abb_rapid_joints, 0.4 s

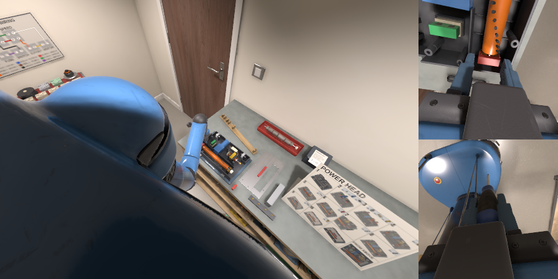R joints 4 -42 108 0 -66 1, 140 -219 797, 0 0 -100, -9 -100 0, 30. L joints 34 10 87 0 -96 -125, 429 451 903, 1 0 -100, -100 2 -1, 44. Torso joints 814. Base. Head 44 56. Camera 81 50 1728, 40 39 -83, 70 -72 0
T_ROB_R: MoveAbsJ [3.9,-42.1,108.1,0.1,-65.8,1.1], vmax, fine, tool0;
T_ROB_R: g_MoveTo 29.8;
T_ROB_L: MoveAbsJ [34.0,9.9,86.7,0.0,-96.2,-125.1], vmax, fine, tool0;
T_ROB_L: g_MoveTo 44.0;
Set_torso [813.5];
Set_base [0.0,0.0,0.0];
Set_head [44.1,55.9];

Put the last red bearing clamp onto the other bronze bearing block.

T_ROB_R: MoveAbsJ [4.1,-42.2,108.1,0.1,-65.8,0.8], vmax, fine, tool0;
T_ROB_R: g_MoveTo 0.1;
T_ROB_L: MoveAbsJ [26.8,7.7,95.5,0.0,-102.9,-117.9], vmax, fine, tool0;
T_ROB_L: g_MoveTo 51.0;
Set_base [-0.1,0.0,0.0];
